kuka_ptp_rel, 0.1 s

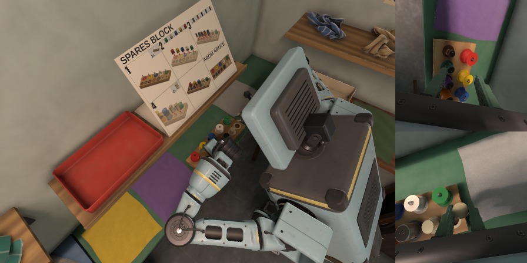R joints 130 45 -89 139 -119 97 99, 471 -178 80, 56 -9 -82, -15 -99 1, 26. L joints 126 37 -75 132 69 -100 -9, 475 119 117, 50 -4 -86, 85 -15 50, 55. Torso joints 268. Base. Camera 235 456 969, 35 -41 -84, -82 -57 -6

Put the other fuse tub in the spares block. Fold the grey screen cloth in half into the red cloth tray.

R: PTP_REL {A1 -0.17, A2 -1.85, A3 0.27, A4 -0.32, A5 0.79, A6 1.07, A7 1.75}
R: GRIP(14.7)
L: PTP_REL {A1 -0.23, A2 0.56, A3 0.33, A4 0.02, A5 0.04, A6 0.28, A7 0.54}
L: GRIP(54.9)
